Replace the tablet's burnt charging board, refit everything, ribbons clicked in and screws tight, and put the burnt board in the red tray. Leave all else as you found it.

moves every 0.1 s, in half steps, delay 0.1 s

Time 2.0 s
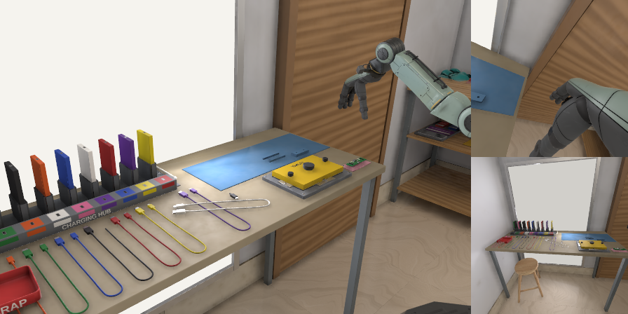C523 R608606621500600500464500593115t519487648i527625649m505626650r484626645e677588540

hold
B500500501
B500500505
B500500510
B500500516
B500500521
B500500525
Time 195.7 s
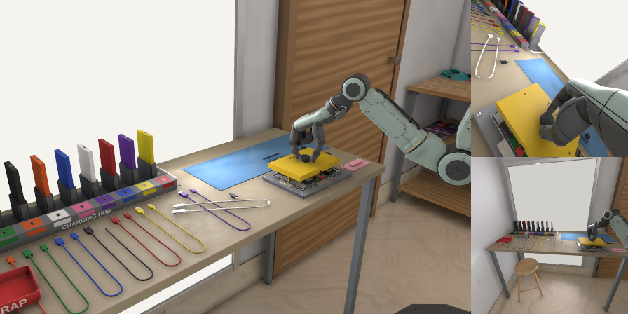C523 R556624554499600500411499546016t519531648i520580650m508554576r486552568e653611511

R504512500
R500512500
R500510500
R500506500
hold
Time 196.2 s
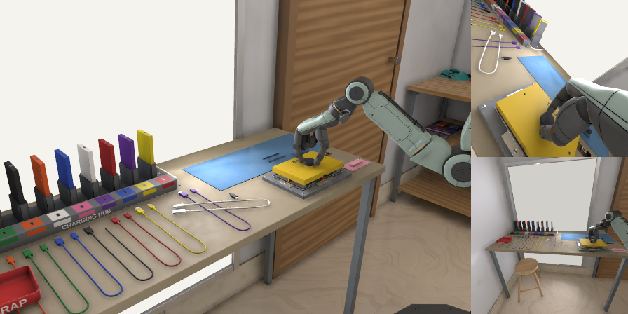C523 R559627554500600500411500546016t519531648i520580650m508554576r486552568e655611510

R500500500
hold
Rt503518495
hold
hold
R500502500
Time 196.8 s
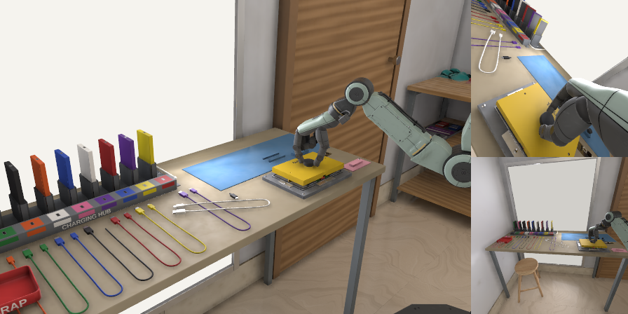C523 R559628554500600500411500546016t520531648i520580650m508554576r486552568e655611510

R500504500
R501506497
R501508497
R499508498500502500500
R500508500
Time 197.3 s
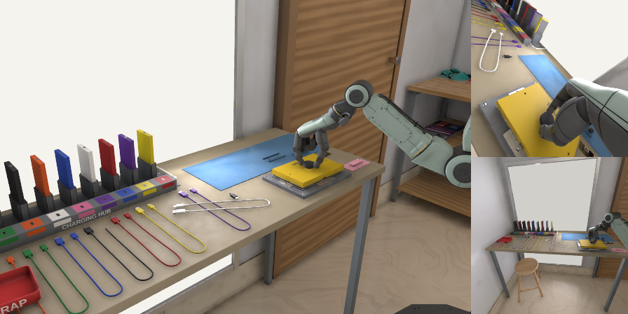C523 R559629553500600500411500546016t520532648i520580650m508554576r486552568e656611509

R500508500
R500506500
hold
R500506500
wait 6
R500502500
R500498500
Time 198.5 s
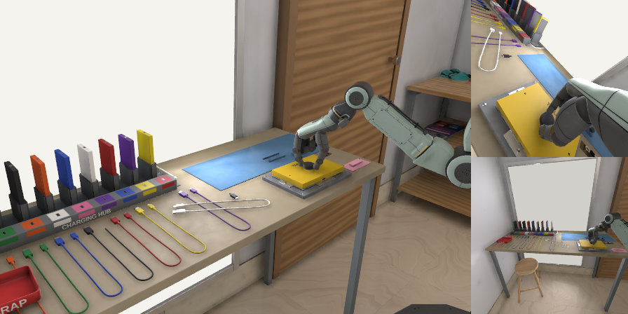C523 R559630553500600500412500547016t520531648i520580650m508554576r486552568e657611509

R500494500
R500492500
R500490500
hold
hold
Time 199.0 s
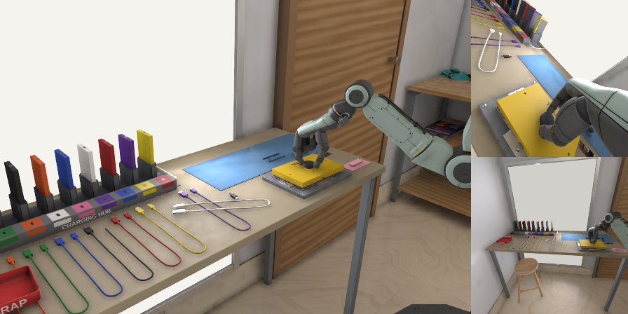C523 R559629553500600500412500547016t520531648i520580650m508554576r486552568e656611509

hold
hold
Rt501518496
hold
hold
R500502500500498500500
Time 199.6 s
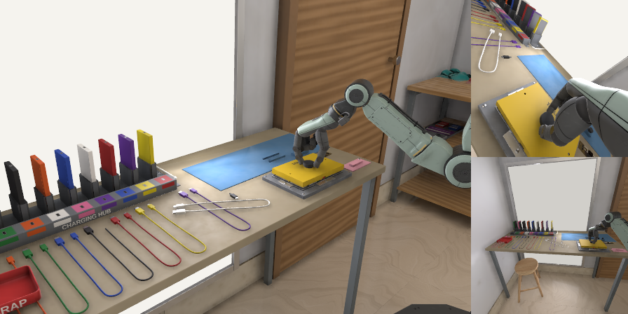C523 R559628553500600500412500547016t520531649i520580650m508554576r486552568e656611509

hold
R501504502500496500500
R501506502500494500500
R501506502
R500506500501498502500
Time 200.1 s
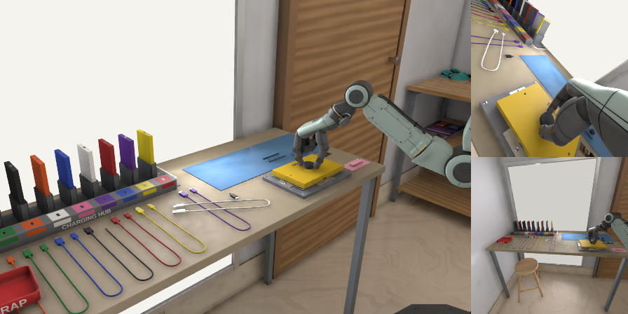C523 R559630554501600500410500543016t520531649i520580650m508554576r486552568e656611509

R500504500
R500504500
R500506500
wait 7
R500502500
R500496500
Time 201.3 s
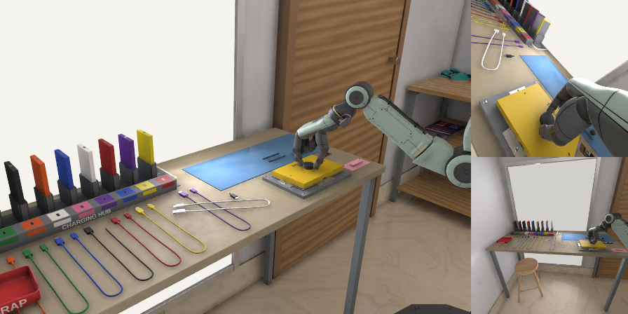C523 R559630554500600500410500543016t520532649i520580650m508554576r486552568e657611509

R500492500
R499492498
R499492498
R500494500
hold
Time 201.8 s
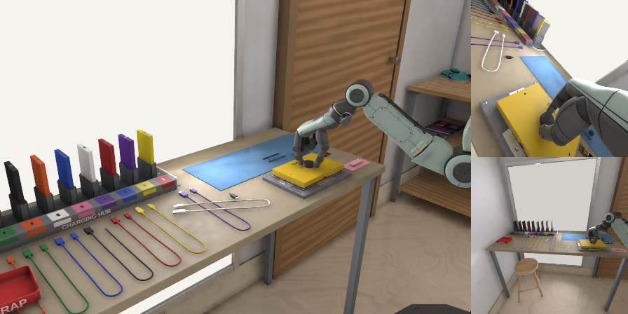C523 R559629554500600500410500543016t520532649i520580650m508554576r486552568e656611509

hold
hold
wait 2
R500502500
R502506499500502500500
R501506497
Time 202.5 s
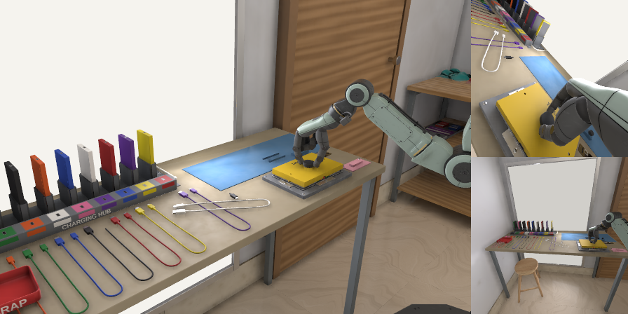C523 R559629554500600500410500543016t520532649i520580650m508554576r486552568e656611509

R499506498500502500500
R500506500
R500506500
Rt500518495
R502502499
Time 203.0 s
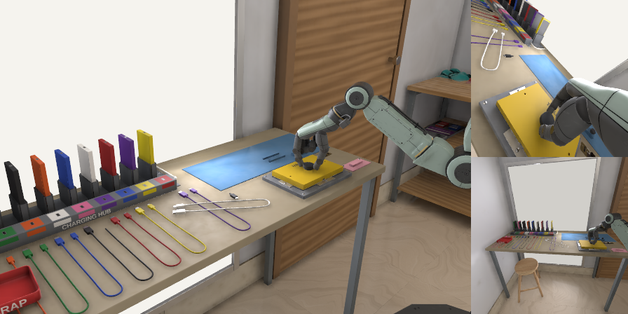C523 R559631553500600500410500544016t520532649i520580650m508554576r486552568e657611509

hold
R500502500
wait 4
Rt500509498i501490498
Rt500499500i500499500
Ri500501500
hold
R500498500t500499500i500501500
R500492500
R500486500t500495500i500505500m500500501r500500501
R501482502t500495500i500505500m500499506r500498505
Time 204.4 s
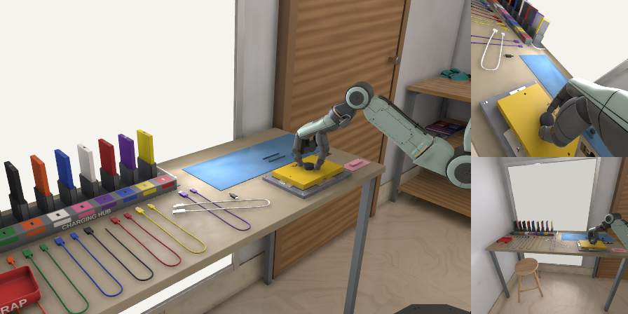C523 R559630553500600500410500544020t520529649i520582650m508554576r486552568e657611509

R498484510500502500500m500500507r500499506
R497488521500504500500m500500507r500499506
R495492547499508498500m500500507r500499506
R494498572499512498500m500500503r500498505
R492500591500516500500m500500503r500498504
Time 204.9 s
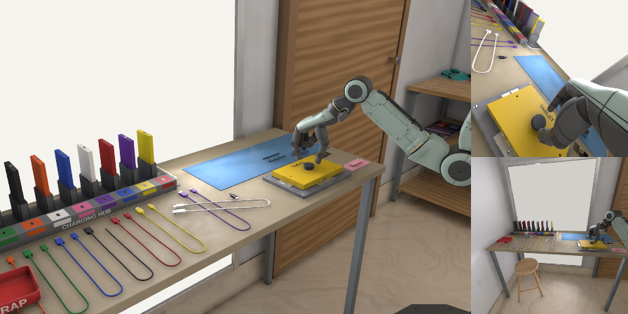C523 R559626559500600500412500547027t520524649i520588650m508553586r487550576e653610512

R493500602501518502500m500500502r500499502
R492498605501518502500
R491500601502518499500m500500501
R491508589502516499500m500500501
R494514572503512501500
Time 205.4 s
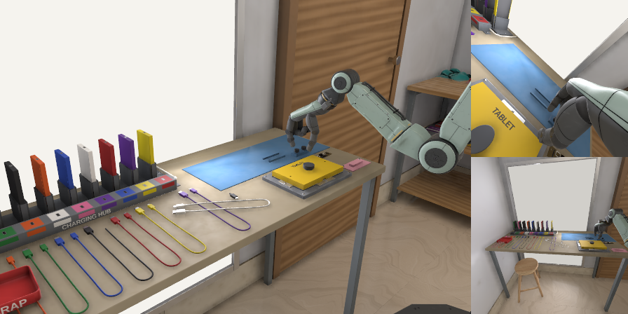C523 R557626586500600499421501561027t520524649i520588650m508553589r487548580e643607524

R497518547503508501500
R498520523503506501500
R499518507
R500512500
hold
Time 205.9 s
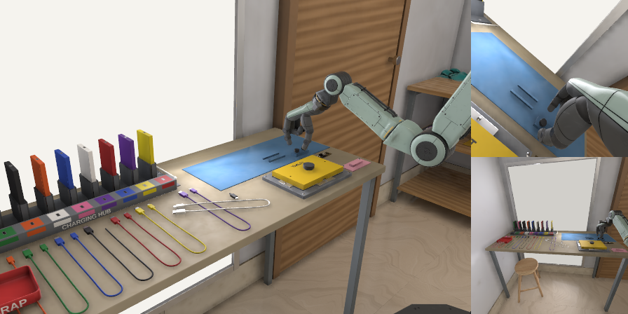C523 R556631598500600500425500567027t520524649i520588650m508552589r487548580e641605528

R501502497
hold
hold
hold
R500504500t500503500i500496500
R500506500t500505500i500494500
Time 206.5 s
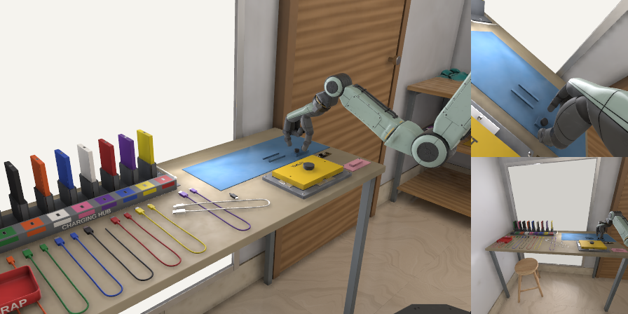C523 R556632598500600500425500567027t520524649i520588650m508552589r487548580e642605527

R502510499i500494500
R502512499t500504500i500495500
R502512499t500504500
R500510500t500501500
R500508500t500504499i501494498m500500499r500500499
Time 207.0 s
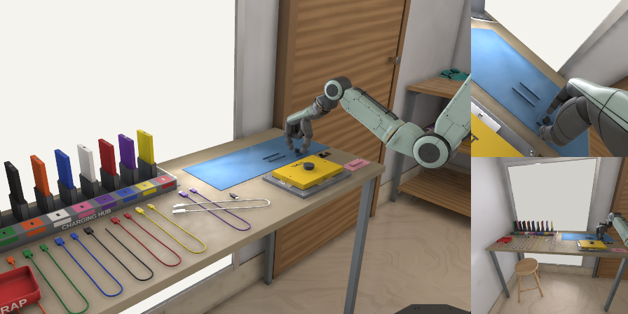C523 R556635598500600500425500567017t520531649i520580650m508552589r487548580e642606527

R500504500t500502500i500499500m500500501r500500501
Rr500500501
Rm500500501
hold
Rr500500499
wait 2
Rt499504500i500495500
Rt500505500i501494500
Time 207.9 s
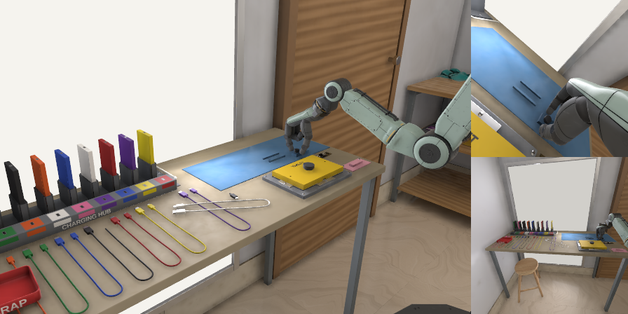C523 R556636598500600500425500567013t520533649i520579650m508552590r487548579e643606526

Rt500505500i501493500
Rt500504500i501493500
Rt500504500i501494500
Rt500501500i501496499
Rt500506498i501492497m500500498r500500499
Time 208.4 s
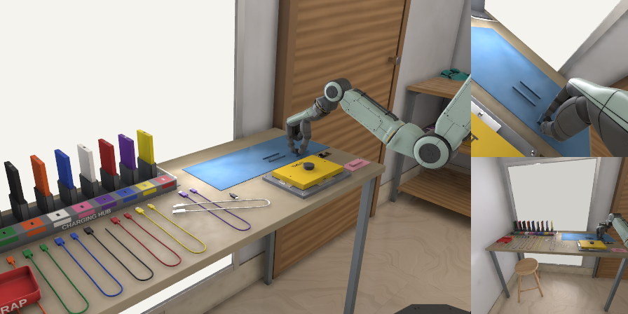C523 R556636598500600500425500567004t520539649i521572651m508552590r487548579e643606526

Rt501511496i502488495m500499496r500500496
Rt501513496i502487495
Rm500500496r500500496
R500494500m500500496r500500497
R500490500t502512497m500500496r500500497
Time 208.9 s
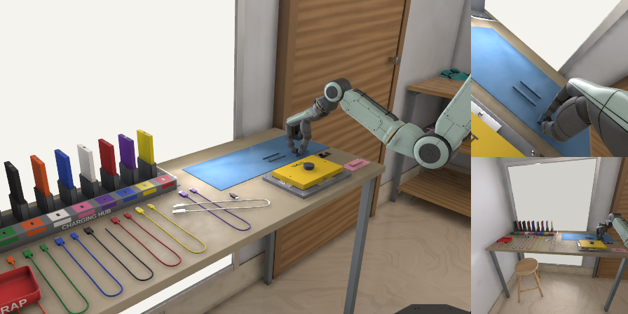C523 R556636598500600500425500567002t519540648i522570650m508552585r487548575e643606526

R500484500m500500496r500501497
R501478497
R497470486500498500500m500500496r500501497
R494468470500496500500
R489470447499494498500t503512496m500501497r500501497
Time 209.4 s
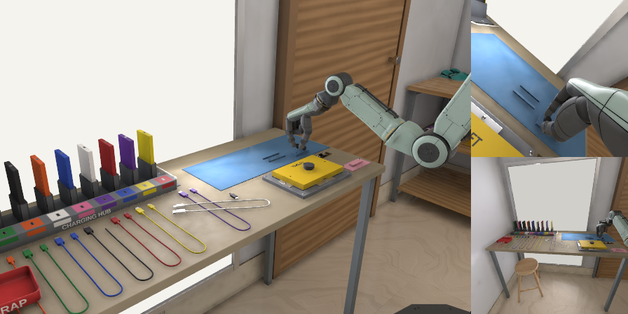C523 R556631596500600500425500566003t519539648i522570650m508552580r487549571e642605527

R485474425499492498500
R480480412500492500500
R480488403500492500500m500501499r500501499
R479494401497490499500
R479500401497490499500
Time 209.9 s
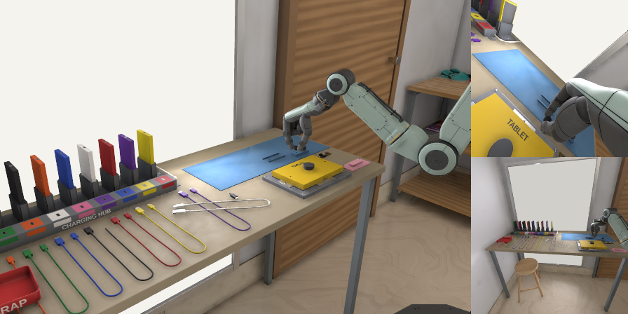C523 R551624573500600501420499560003t520539648i522570650m508554576r486551567e643607520

R477502402498490501500
R477500402498490501500
R481502409499490498500
R484506419500492500500
R487510439498494501500
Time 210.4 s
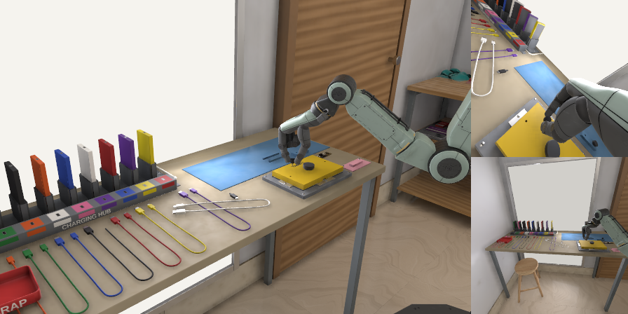C523 R545624546500600501415500553003t520539648i522570650m508554576r486551567e644609511

R493514463
R496514484
R498512496500498500500
R500506500
hold
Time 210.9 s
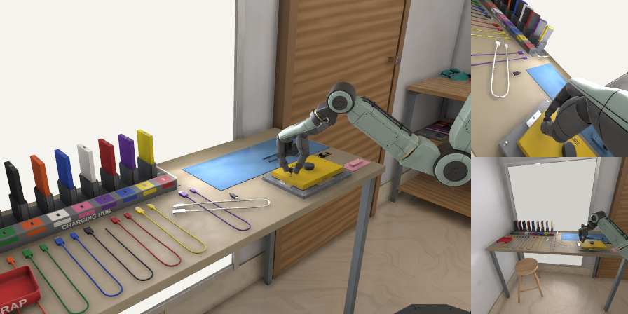C523 R543628539500600501414500550003t520539648i522570650m508554576r486551567e646609509

R500500500498500501500
hold
hold
hold
R500502500
R500504500
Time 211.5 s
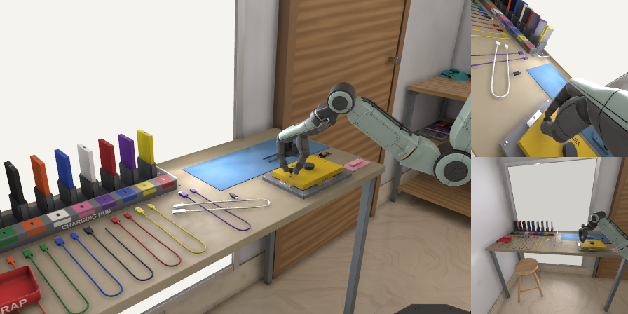C523 R543628539500600500414500550003t520539648i522570650m508554576r486551567e646609509

R500508500t503512497
R498508501
R498508501
R500508500
hold
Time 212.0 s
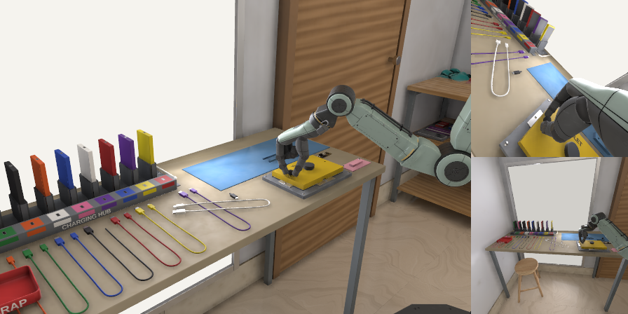C523 R543630539500600500414500550004t520539648i522570650m508554576r486551567e647610508

R500502500
R500502500
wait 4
Rt501506498i500494498
Rt500499500i500499500
Ri500501500
hold
Rt500499500i500501500
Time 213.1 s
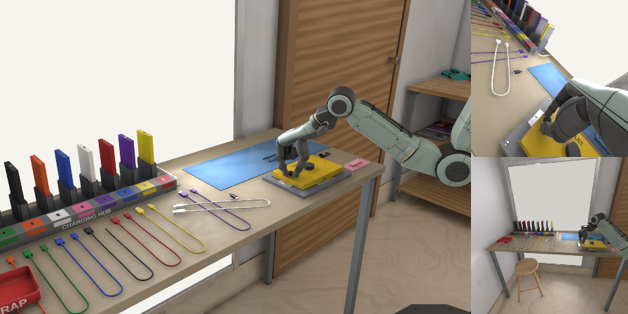C523 R543631539500600500414500550005t520538648i522571650m508554576r486551567e647610508

Ri500501500
R505500506t501495500i500505500
R508500516t500496500
R495500525t500498500i499504500
R478500527t500501500i499503500
R475500508i500501500
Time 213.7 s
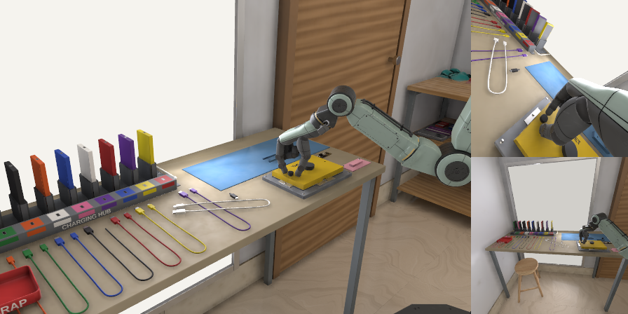C523 R544631542500600500413500550012t520534648i522576650m508554576r486551567e647610509

R478500482i500501500
R478500469t503507499
R480500465t508509499
R496500466t512513499i500499500
R520500474t510515498
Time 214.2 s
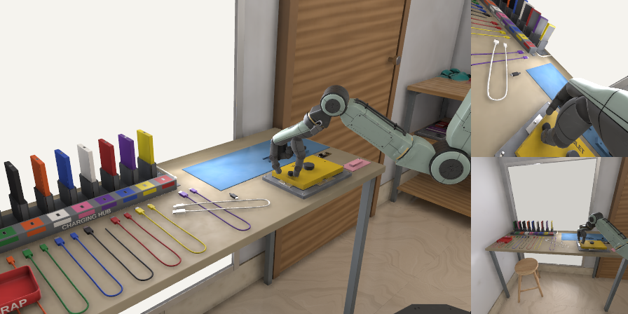C523 R539631539500600500413500550021t515526649i521577650m508554576r486551567e643609509

R537500477t502505499i499500500m500499502r500499502
R540498482500500500500t498498500m500499507r500498506
R531498500t496495501i499501500m500500506r500498509
R519500520i500501500m500500504
R519502533m500500503r500499504
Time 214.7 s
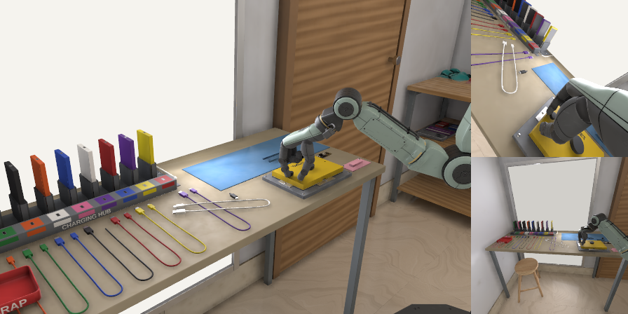C523 R546630534499600500413499550011t521536648i521580650m508553582r487549573e651610507

R521502541m500499505
R508502547i497496499r500500501
R487504540i498488498
R465500524
R457500513i500499500m500500501r500500501
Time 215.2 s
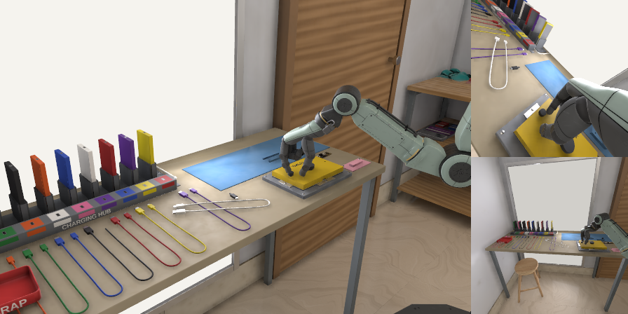C523 R547630543500600499413500550012t520534649i520578650m508552587r487548577e650610509

R467500497i500501500m499500502r500500502
R478500480i500502500
R482500469
R482500464t509506500
R497500463t513510499
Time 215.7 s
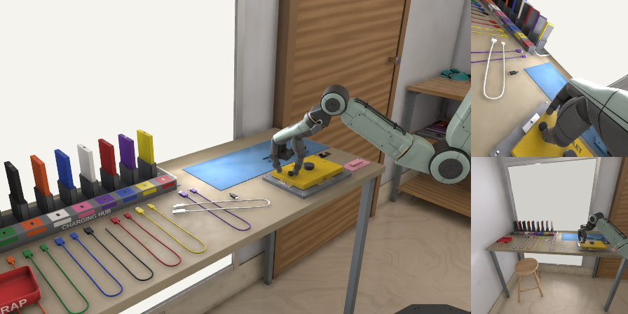C523 R540631541501600500413500550019t510527649i521578650m508552589r487549579e643609510

R520500472t512514499
R538500478t503505499
R541500484t498499500
R531500500t497497500
R521500519
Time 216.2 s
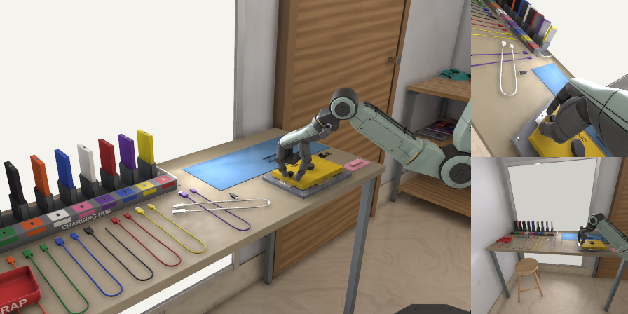C523 R545630534500600500413500550009t522537648i521578650m508552589r487549579e650610507

R519502533t499499500
R522502540i498498500
R523502538
Ri498489499
Ri499488498
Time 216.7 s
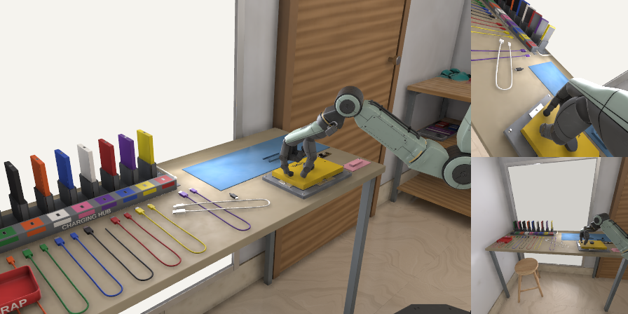C523 R548630538499600500413499549016t520535648i521588652m507552589r487549579e652611507

hold
Ri499499499
R499500498
R490500503i499501500
R472500512
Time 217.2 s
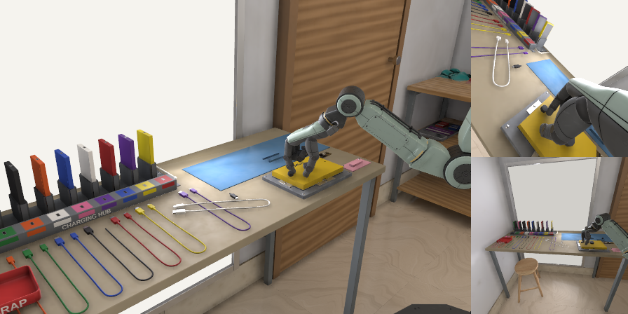C523 R550631540500600500414500550010t520534648i521576650m507552589r487549579e653611507

R461500520i499502500
R458500523i499502500
R466498513
R477498489i500502501
R479500472
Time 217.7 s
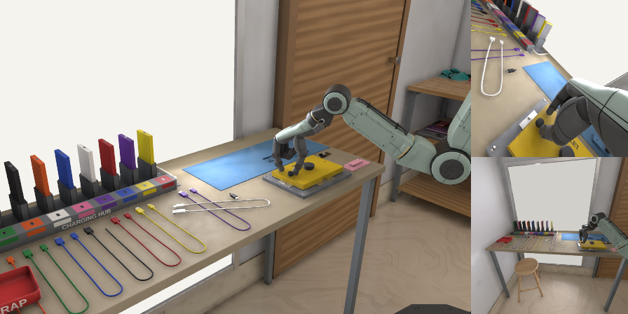C523 R541631544501600500413501550015t518531649i521578650m507552589r487549579e645609510

R478500464t505505500
R488500463t510508500
R510500470t513513500
R530502476t508511499
R540500478t500501500
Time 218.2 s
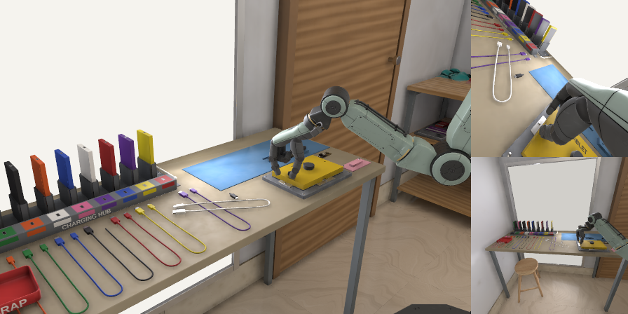C523 R540631536500600500413500550012t521534649i521579650m507552589r487549579e645609508

R538498490t497497500
R526500512
R518502527t498498500i499499499
R521502537i499497499
R515502544
